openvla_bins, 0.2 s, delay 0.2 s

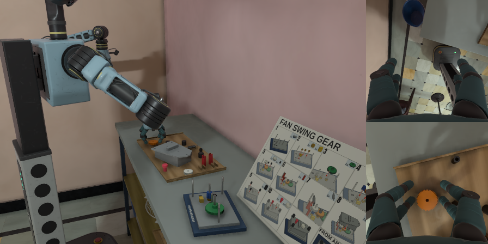R -145 79 1431, -5 77 64, 99 -7 16, 49, tips 19 -33 131, 19 33 131, -19 33 131, -19 -33 131. L -426 -258 1630, 1 95 31, 57 25 -78, 112, tips 19 66 131, 19 -66 131, -19 -66 131, -19 66 131. Base. Camera 555, -1 -95 -31

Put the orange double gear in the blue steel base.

128 128 128 128 128 128 90 128 132 128 128 124 128 128 124 128 128 132 128 128 128 128 128 128 128 255 128 128 128 128 128 128 128 128 128 128 128 128 128 128 128
